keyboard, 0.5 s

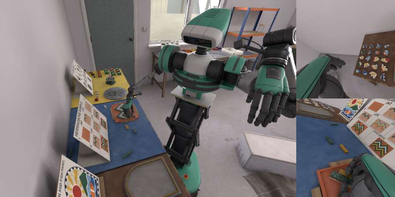R -122 830 994, 20 95 -25, -42 -15 -90, 11, tips 17 29 107, 18 65 108, 6 43 74, -10 40 66, -22 39 59. L 331 273 374, 0 100 0, 42 0 91, 96, tips 15 12 123, 21 -106 124, 4 -106 125, -13 -107 122, -28 -104 102. Base. Camera 837, 2 55 84, 100 -3 0

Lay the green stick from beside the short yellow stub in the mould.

R> a4 f1 s5 i2 j3
